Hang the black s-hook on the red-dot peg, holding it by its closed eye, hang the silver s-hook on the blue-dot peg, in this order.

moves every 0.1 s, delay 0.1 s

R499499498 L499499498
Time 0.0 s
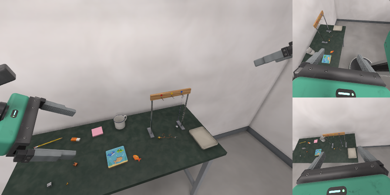C534 R602539359466565568591504542110e653578276 L456566304564566538535519408110e360596263

R498499498
R495500500501497500500
R489502502502493501500
R482505504503489502500
R474507506505485503500
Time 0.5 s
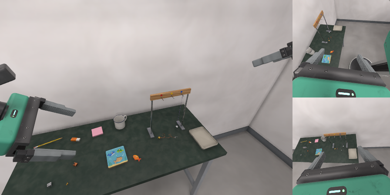C534 R600540359462564567589504546110e653578276 L456565304564567538535519408110e360596263

R468507508508481504500
R464507508510479507500
R460507508512477510500
R458506508514478512500
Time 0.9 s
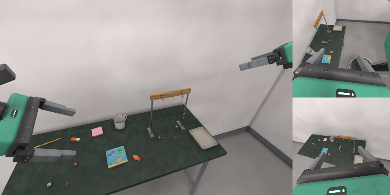C534 R587543363442555561574503568110e653581276 L456565304564567538535519408110e360596263

R458503508516480515500
R461501510517483518500
R466500513518487521500
R473500518518493523500e494520502
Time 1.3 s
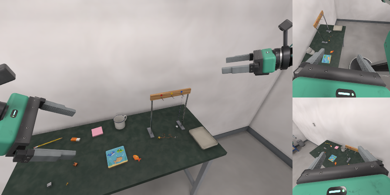C534 R570545367417528549551499586110e652587276 L456565304564567538535519408110e360596263

R481503523517500524500e494519501
R489509529514507522500e494518501
R496518534510514520500e492520502
R502528537506519517500e492519502
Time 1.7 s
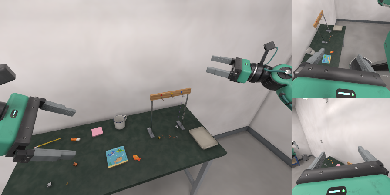C534 R562547377413489549550494587110e649594277 L456565304564567538535519408110e360596263

R506541538501522512500e492519502
R509552538496524506500e492518503
R509563534492524501500
R507570527489523497500e492514503
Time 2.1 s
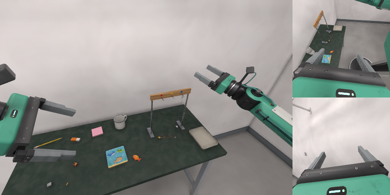C534 R564563394435474571573503568110e646602278 L456565304564567538535519408110e360596263

R505575520486521494500e492513503
R503577512484517491500e493512503
R502571505484513489500e494509503
R500563499485510489500e495507504
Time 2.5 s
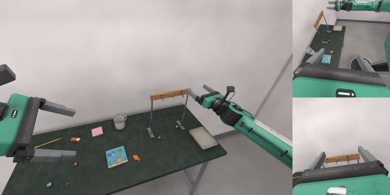C534 R567594404458492590590507543110e643609278 L456566304564567538535519408110e360596263

R498553496486507490500e496505504
R498543494489505492500e497504504
R499529494492503494500e497502503
R499516495495502497500
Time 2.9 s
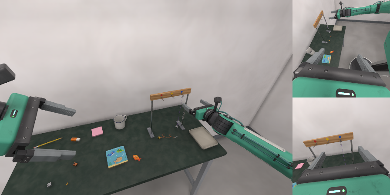C534 R567617404469516594595501531110e641611279 L456565304564567538535519408110e360596263

R499505497
hold
hold
hold
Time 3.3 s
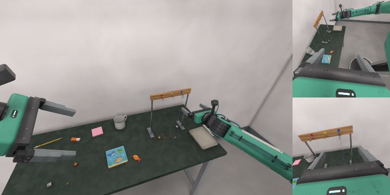C534 R566622403471521593596500530110e640612279 L456566304564567538535519408110e360596263

hold
R500497497
hold
hold
hold
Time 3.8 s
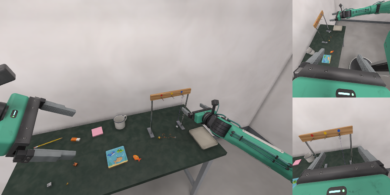C534 R566621403471521593596500530110e641612278 L456566304564567538535519408110e360596263

R496500508500500499460
R493502517500500499460
R491503524500500500460
R491504524500500500460
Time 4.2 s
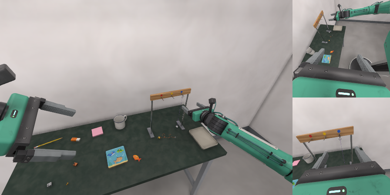C534 R565622408471521593596500530079e639612282 L456566304564567538535519408110e360596263

R493502519500500500460
R494501513500499500472
R497500506
hold
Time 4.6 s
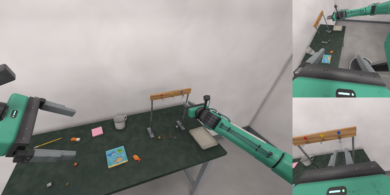C534 R562624416470521593595500530022e634614289 L456566304564567538535519408110e360596263

hold
hold
R496497508
R493496516500501500500
R492496519
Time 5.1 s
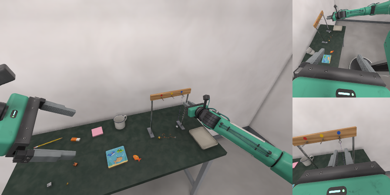C534 R562624417470521593595500530022e633614291 L456565304564567538535519408110e360596263

R493498516e486506515
R495498513
R496498510
R496497509 L500499498
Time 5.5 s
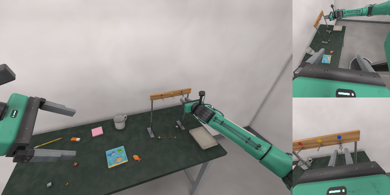C534 R559623425471521593596500529022e628616297 L457566304564567538535519408110e361596263

R497498508
R498499505
hold
hold
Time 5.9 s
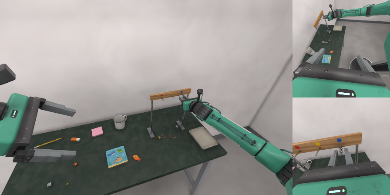C534 R558623429471521593596500529022e626616300 L456565304564567538535519408110e360596263

hold
hold
hold
R500498497501500499500
R501498496
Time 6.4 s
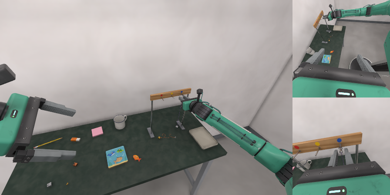C534 R558623429471521593596500529022e626616300 L457565304564567538535519408110e360596263

R501499496
hold
hold
hold
R500498499500500500486
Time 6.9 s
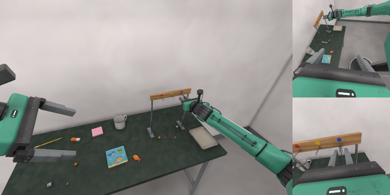C534 R558623428471521594596499529022e627616299 L457565304564567538535519408110e360596263

R500498498
hold
hold
hold
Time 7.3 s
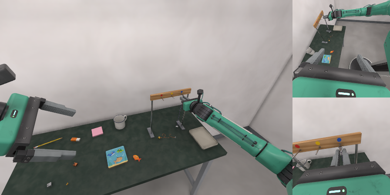C534 R558622428471521594596499529010e627616299 L457565304564567538535519408110e360596263

R499499499500500500497
R499499499500500500497
R499499499500500500497
R500499498500500500497
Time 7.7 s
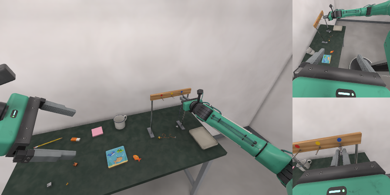C534 R558623428471521594596499529010e627616299 L457565304564567538535519408110e360596263

R500499498500500500497
R500499498500500500497
R500499498500500500497
R500499498500500500497
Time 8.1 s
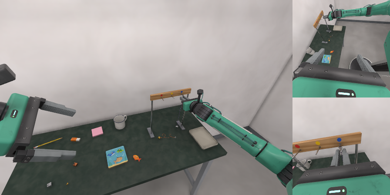C534 R558623428471521594596499529010e627616299 L457565304564567538535519408110e360596263

R500499498500500500497
R500499499500500500497
R500499499500500500497
R499499499500500500497
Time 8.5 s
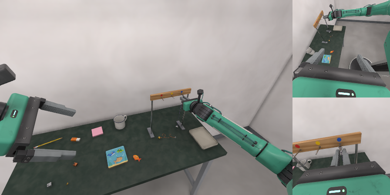C534 R558623428471521593596499529010e627616299 L457565304564567538535519408110e360596263

hold
R500499498500500500497
R500499498
R500498499
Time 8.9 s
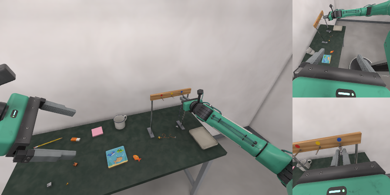C534 R558623428471521593596500529010e627616299 L456565304564567538535519408110e360596263

R500497498
R500497496501500500497
R501498494501500500497
R501499493500500500497
R502498493500500500497
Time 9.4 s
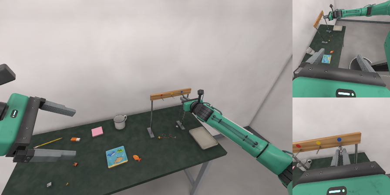C534 R559622427471520594596499530010e627616298 L457565304564567538535519408110e360596263

R502498493500500500497
R501498493500500500497
R501499493500500500497
R501499493500500500497
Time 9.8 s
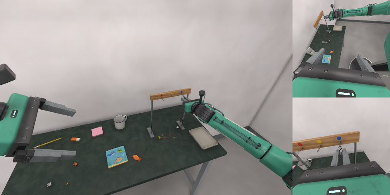C534 R559622425471521594596499529010e629615297 L457565304564567538535519408110e360596263

R501498493500500500497
R498498493500500500497
R491499493501500500497
R484499493
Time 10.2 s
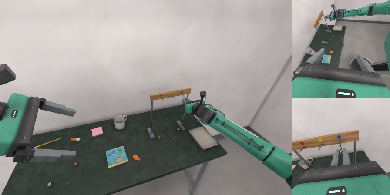C534 R560622422471521593596500529010e630615295 L457565304564567538535519408110e360596263

R479498492
R476498491e485514505
R473498491e483516505
R471499490e482516506
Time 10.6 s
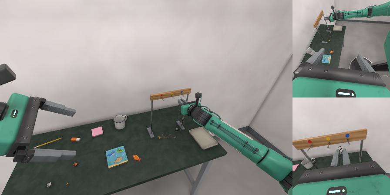C534 R552622419471520594596499529010e626620295 L456565304564567538535519408110e360596263

R468498489e480516506
R467499488e478516506
R469499489e479514506
R473499490e481513506
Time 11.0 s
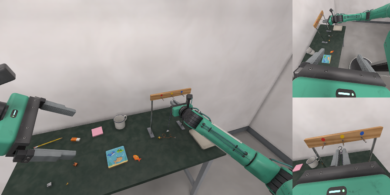C534 R539622416471520594596499529010e619626297 L457565304564567538535519408110e361596263

R477499492e483511505
R481499493e486508504
R486499494e489506504
R490498495500500500497e492505503
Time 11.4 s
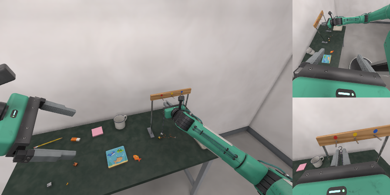C534 R529622413471520594596499529010e612631299 L457565304564567538535519408110e361596263

R496498497500500500497e495502502
R499498499500500500497
R500499499500500500497
R500499499500500500497
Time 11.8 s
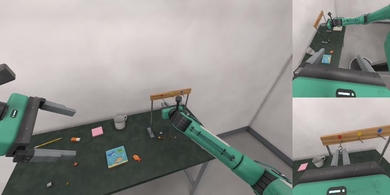C534 R527622412472520594596499529010e611632299 L457565304564566538535519408110e361596263

R500499499500500500497
R500499499500500500497
R500499498500500500497
R500499498500500500497
